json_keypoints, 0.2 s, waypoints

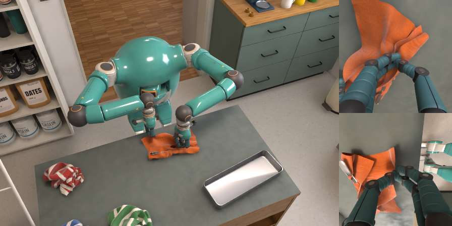R 392 -91 899, 9 1 -100, -100 -1 -9, 0, tips 0 1 144, 12 9 145, -12 3 147. L 495 34 896, 0 0 -100, 93 36 0, 0, tips 0 2 143, 12 3 143, -12 -5 146. Base. Camera 1274 -280 2101, -62 20 -76, 32 95 -1
{"right": {"points": [381.6, -92.1, 1018.1, 402.1, -91.4, 899.5, 382.2, -91.6, 897.7], "thumb": [0.0, 0.7, 144.2], "index": [11.5, 8.9, 144.6], "middle": [-11.5, 3.0, 146.8]}, "left": {"points": [494.9, 34.9, 1016.2, 504.4, 37.9, 896.2, 485.7, 30.8, 896.2], "thumb": [0.0, 2.1, 143.1], "index": [11.5, 2.8, 143.0], "middle": [-11.5, -4.8, 145.6]}, "base": [0.0, 0.0, 0.000]}

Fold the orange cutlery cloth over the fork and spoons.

{"right": {"points": [382.1, -92.1, 1018.1, 402.5, -91.3, 899.4, 382.6, -91.6, 897.7], "thumb": [0.0, 14.9, 136.1], "index": [11.5, 2.4, 141.8], "middle": [-11.5, -11.8, 139.4]}, "left": {"points": [495.7, 34.5, 1015.8, 505.1, 37.6, 895.8, 486.4, 30.5, 895.8], "thumb": [0.0, -10.5, 135.6], "index": [11.5, 10.0, 139.0], "middle": [-11.5, 8.4, 139.4]}}
